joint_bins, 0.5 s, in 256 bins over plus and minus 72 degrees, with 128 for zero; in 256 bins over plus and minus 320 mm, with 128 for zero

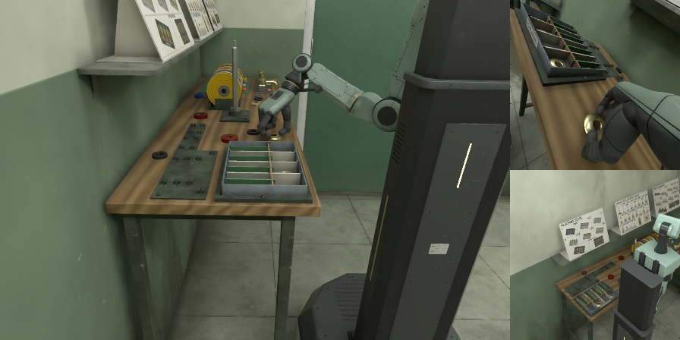R joints -50 4 109 37 -98 -63, 253 400 2, -1 2 -100, -54 84 2, 21, tips 23 28 129, 23 83 131, 8 53 82, -14 50 73. Torso joints 672. Base. Camera -880 478 407, 90 -1 -43, 0 -100 2

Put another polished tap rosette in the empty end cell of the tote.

121 127 141 126 121 139 14 128 130 128 128 127 128 128 128 127 128 128 128 128 128 128 128
